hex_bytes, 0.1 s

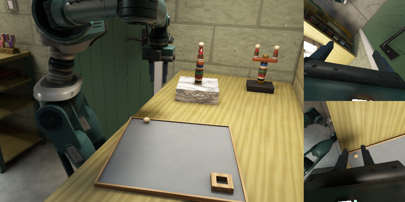R 28 291 875, 1 100 0, 96 -1 -29, 36. L -55 131 1394, 0 100 0, -12 0 99, 110. Base. Camera 436, 0 40 92, 100 -1 0

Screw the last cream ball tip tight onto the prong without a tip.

7137DB8B57F17F97C8ABC800800800800800800000800800800
